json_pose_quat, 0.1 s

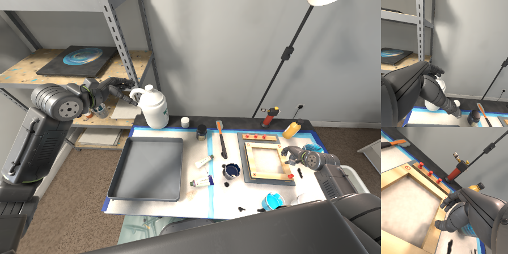R 337 -533 95, 0 0 -100, 95 -32 0, 29, tips 13 19 105, 20 60 105, 5 60 105, -8 35 55, -18 33 49. L 537 113 439, 16 -76 -63, -99 -12 -11, 81, tips 13 10 103, 18 -89 104, 3 -89 105, -11 -90 102, -24 -88 86. Base. Head -10 53. Camera 120 -9 753, 60 -11 -79, -18 -98 0
{"right": {"position": [0.337, -0.533, 0.095], "rotation": [0.002, -0.813, -0.582, 0.000], "gripper": 0.029, "thumb": [0.013, 0.019, 0.105], "index": [0.020, 0.060, 0.105], "middle": [0.005, 0.060, 0.105], "ring": [-0.008, 0.035, 0.055], "little": [-0.018, 0.033, 0.049]}, "left": {"position": [0.537, 0.113, 0.439], "rotation": [0.247, 0.658, -0.616, 0.355], "gripper": 0.081, "thumb": [0.013, 0.010, 0.103], "index": [0.018, -0.089, 0.104], "middle": [0.003, -0.089, 0.105], "ring": [-0.011, -0.090, 0.102], "little": [-0.024, -0.088, 0.086]}, "base": [0.000, 0.000, 0.000], "head": [-0.181, 0.919]}

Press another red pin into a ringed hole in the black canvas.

{"right": {"position": [0.407, -0.534, 0.093], "rotation": [0.002, -0.821, -0.571, -0.001], "thumb": [0.012, 0.018, 0.104], "index": [0.020, 0.061, 0.105], "middle": [0.005, 0.061, 0.105], "ring": [-0.008, 0.034, 0.055]}, "left": {"position": [0.537, 0.113, 0.438]}}
